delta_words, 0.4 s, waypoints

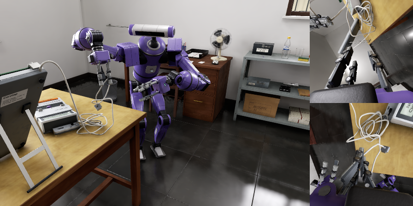R -267 387 1166, 21 92 -33, -61 39 70, 0. L -67 438 1120, -77 20 -61, 32 94 -9, 44. Camera 1376, 0 40 92, 100 -1 0

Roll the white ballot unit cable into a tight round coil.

R right 0 open 1 L left 9 down 1 away 38 tipnear 13 cw 2 tipright 6
